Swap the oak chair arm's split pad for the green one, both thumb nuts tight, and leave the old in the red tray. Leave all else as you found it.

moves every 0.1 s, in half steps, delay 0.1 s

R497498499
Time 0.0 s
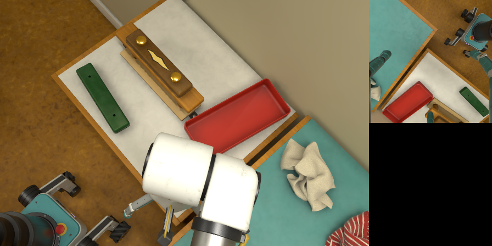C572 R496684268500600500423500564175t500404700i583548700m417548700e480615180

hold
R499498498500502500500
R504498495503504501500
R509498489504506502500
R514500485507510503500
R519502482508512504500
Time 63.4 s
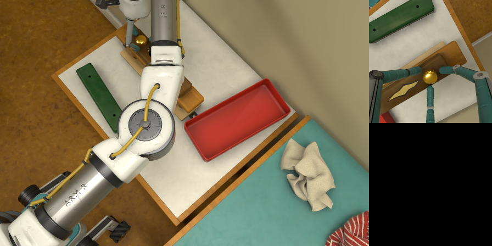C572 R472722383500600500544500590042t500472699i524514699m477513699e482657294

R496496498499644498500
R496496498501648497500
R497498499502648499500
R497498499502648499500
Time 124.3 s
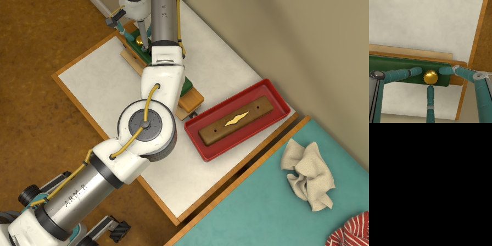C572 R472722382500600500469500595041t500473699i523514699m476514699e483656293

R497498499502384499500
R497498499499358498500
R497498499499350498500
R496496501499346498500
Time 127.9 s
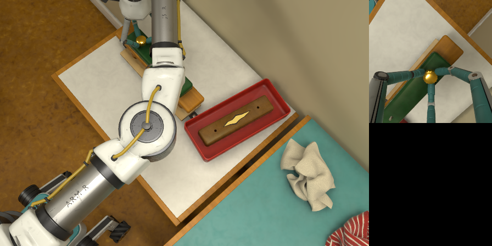C572 R472722382500600501569500572023t500481699i517507698m486510698e483658294

R497498499500654500500t500509497i487497496m510491496
R497498499500654500500t500511497i485495495m512490495
R497498499500656500500t500512496i484494494m514489494
R497498499500656500500
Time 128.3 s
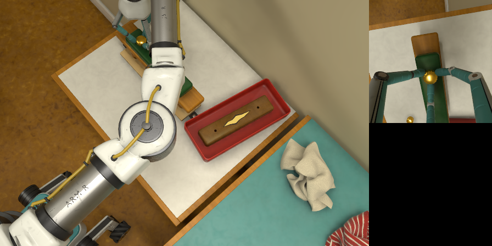C572 R472722382500600501600500493023t500481699i516508698m485509699e483658294

R497498499500656500500i484495495
R497498499500654500500m515489494e497494502
R497498499501654502500
R497496499501654502500
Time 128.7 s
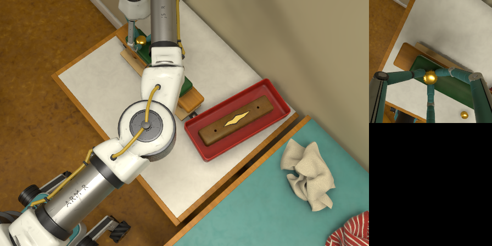C572 R472723382500600500558500418023t500482698i515508698m485510699e482657294

R497498499501654502500t500509498i487496496m512490496
R497498499500654500500t500510497i485495495m514489494
R497498499500654500500t500511497i484494495m515488494
R497498499500656500500i484494495
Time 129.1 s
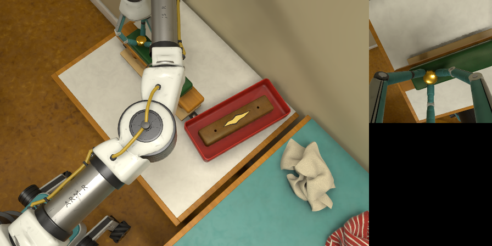C572 R472722382500600501474501403023t500482698i515509698m484510699e483657293

R497498499500656500500
R497498499500656500500
R497498499500654500500
R498498501501654502500
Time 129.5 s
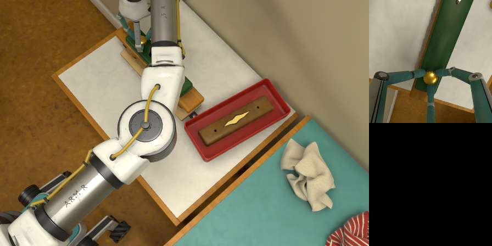C572 R472723382500600500409500459023t500482698i515509698m484510699e483656293

R498498501501654502500
R498498501501654502500
R498498501498654501500t500508498i487496496m511490495
R498498501498656501500t500503500i496499499m504497499
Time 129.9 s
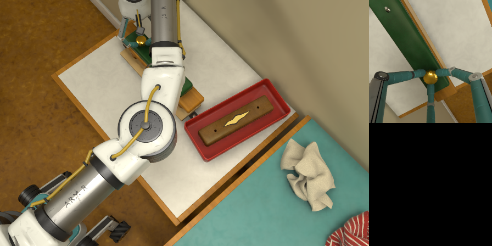C572 R472723382500600501410500544023t500482698i515509698m485510699e483656293

R498498501500648500500t500499500i500501500m499500500
R498498501500606500500i501501500m499501500
R497498499500558500500t500499499i501502500m498501500
R497498499500522500500t500498500m497501500
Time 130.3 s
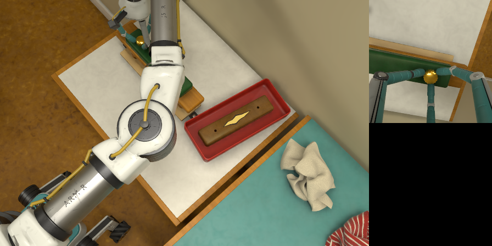C572 R472723382500600500464500593028t500480699i519510699m483511699e482656294

Rt500494500i504503500m494503500
Rt500494501i505503500m494503500
Rt500495501
R497498499500474500500
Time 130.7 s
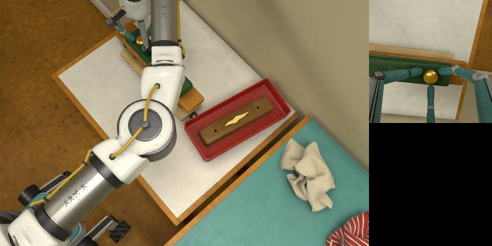C572 R472723382500600500469500595040t500474699i523513699m477514699e482656293

R497498499500426500500
R497498499500384500500
R497498499500358500500i501500501
R497498499502350499500
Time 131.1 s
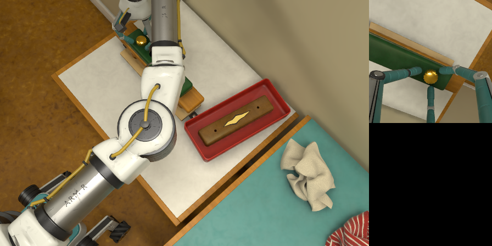C572 R472723382499600500433499574042t500473699i523514699m476514699e483656294

R497498499501346497500
R497496499501346497500
R496498498501346497500
R497498499500346500500
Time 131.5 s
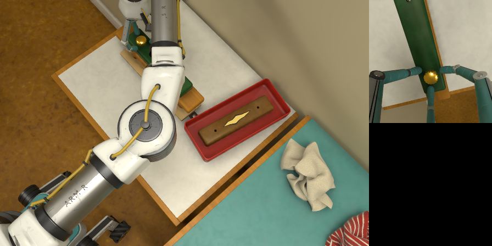C572 R472723382500600500400500496044t500473699i525515700m476514699e483657294

R499498498500346500500i498497499
R500498500502346499500
R503498501501346497500i498491498
R506498501501346497500i499487499
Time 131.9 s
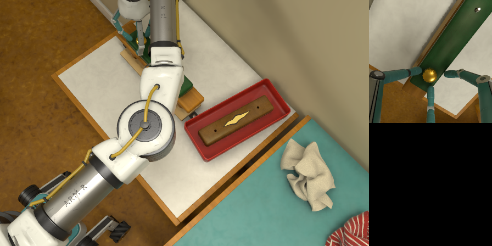C572 R471723382499600500439499421047t500473699i520529700m476514699e482657294

R508496502501344497500i504482499
R498498501502344499500i503494500
R494496499502344499500i503499501
R494496499502346499500i502501501
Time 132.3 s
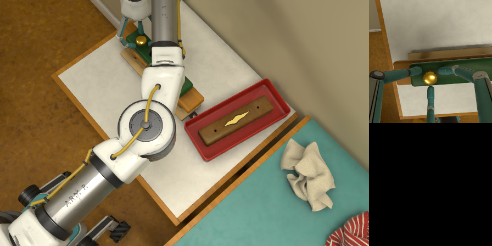C572 R472723382500600500522500403041t500473699i523512699m476514699e482657294

R497498499500346500500
R497498499500346500500i500501500
R496498498500344500500
R496498498502344499500
